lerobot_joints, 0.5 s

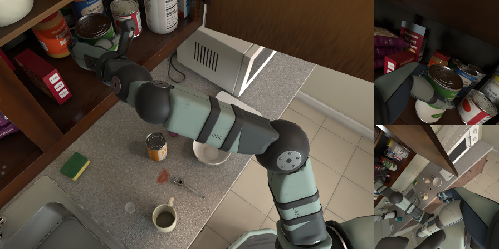R joints 163 37 66 66 -62 -98 154, 262 -92 720, -41 88 -23, 66 11 -75, 81, tips 13 -10 103, 18 89 104, 3 90 105, -11 90 102. L joints 146 10 -84 62 -50 1 110, 542 615 596, 94 -9 -34, -9 -100 2, 69, tips 11 4 105, 17 -77 106, 3 -78 105, -11 -78 102. Torso joints 845. Camera 63 488 1020, 49 -8 -87, -13 -99 2
{"right_j1.pos": 163.1, "right_j2.pos": 37.0, "right_j3.pos": 65.7, "right_j4.pos": 66.0, "right_j5.pos": -61.5, "right_j6.pos": -97.8, "right_j7.pos": 153.5, "right_grip.pos": 100, "right_thumb_x.pos": 12.5, "right_thumb_y.pos": -10.3, "right_thumb_z.pos": 103.3, "right_index_x.pos": 17.8, "right_index_y.pos": 89.0, "right_index_z.pos": 104.3, "right_middle_x.pos": 3.3, "right_middle_y.pos": 89.6, "right_middle_z.pos": 105.3, "right_ring_x.pos": -10.6, "right_ring_y.pos": 89.9, "right_ring_z.pos": 102.2, "left_j1.pos": 145.8, "left_j2.pos": 10.3, "left_j3.pos": -83.7, "left_j4.pos": 62.2, "left_j5.pos": -50.0, "left_j6.pos": 0.8, "left_j7.pos": 110.2, "left_grip.pos": 85, "left_thumb_x.pos": 11.4, "left_thumb_y.pos": 3.8, "left_thumb_z.pos": 104.7, "left_index_x.pos": 17.3, "left_index_y.pos": -77.0, "left_index_z.pos": 105.6, "left_middle_x.pos": 3.0, "left_middle_y.pos": -77.9, "left_middle_z.pos": 105.2, "left_ring_x.pos": -11.2, "left_ring_y.pos": -77.8, "left_ring_z.pos": 101.7, "t1.pos": 844.8}

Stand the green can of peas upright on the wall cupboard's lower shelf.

{"right_j1.pos": 162.9, "right_j2.pos": 36.7, "right_j3.pos": 65.5, "right_j4.pos": 65.8, "right_j5.pos": -61.7, "right_j6.pos": -97.7, "right_j7.pos": 153.4, "right_grip.pos": 100, "right_thumb_x.pos": 12.5, "right_thumb_y.pos": -10.3, "right_thumb_z.pos": 103.3, "right_index_x.pos": 17.8, "right_index_y.pos": 89.0, "right_index_z.pos": 104.3, "right_middle_x.pos": 3.3, "right_middle_y.pos": 89.6, "right_middle_z.pos": 105.3, "right_ring_x.pos": -10.6, "right_ring_y.pos": 89.9, "right_ring_z.pos": 102.2, "left_j1.pos": 142.2, "left_j2.pos": 10.9, "left_j3.pos": -84.1, "left_j4.pos": 62.2, "left_j5.pos": -48.9, "left_j6.pos": 3.7, "left_j7.pos": 112.0, "left_grip.pos": 67, "left_thumb_x.pos": 13.1, "left_thumb_y.pos": -35.7, "left_thumb_z.pos": 103.9, "left_index_x.pos": 17.4, "left_index_y.pos": -55.0, "left_index_z.pos": 103.9, "left_middle_x.pos": 3.5, "left_middle_y.pos": -61.5, "left_middle_z.pos": 103.2, "left_ring_x.pos": -10.6, "left_ring_y.pos": -70.1, "left_ring_z.pos": 101.8, "t1.pos": 845.1}
